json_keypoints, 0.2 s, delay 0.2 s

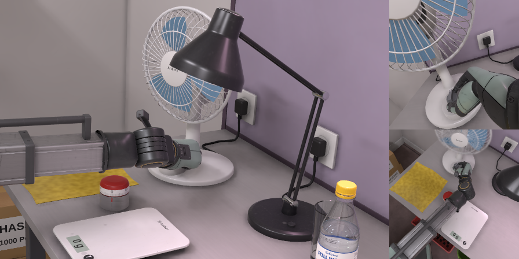R 527 601 49, -45 68 -58, 82 57 3, 13, tips 15 28 124, 16 67 125, 6 45 63, -10 42 56. Camera 909 -755 625, -23 91 -34, 96 26 6
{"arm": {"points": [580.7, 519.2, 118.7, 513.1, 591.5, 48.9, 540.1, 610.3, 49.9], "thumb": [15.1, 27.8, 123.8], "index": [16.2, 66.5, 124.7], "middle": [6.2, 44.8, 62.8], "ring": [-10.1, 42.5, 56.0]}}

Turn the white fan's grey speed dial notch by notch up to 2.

{"arm": {"points": [546.7, 505.6, 118.8, 515.9, 598.9, 49.2, 535.3, 603.6, 49.9], "thumb": [19.1, 54.8, 114.8], "index": [19.7, 42.5, 115.6], "middle": [6.2, 44.9, 62.7]}}
